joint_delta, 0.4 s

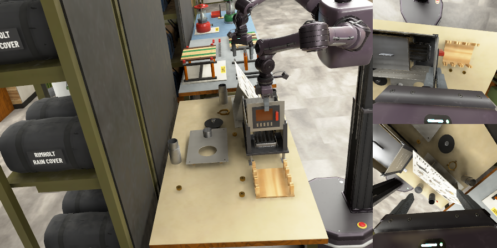R joints 131 49 -133 101 -75 23 87, 491 -300 390, 0 0 -100, 74 -67 0, 110. L joints 114 47 -122 118 -70 8 -22, 419 204 305, -1 0 -100, -1 100 0, 7. Torso joints 843. Base. Camera 568 1658 1061, 14 -87 -48, -99 -8 -14

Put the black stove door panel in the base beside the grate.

R499501500501502498501500 L419480466463568428482493 T502 B500500500
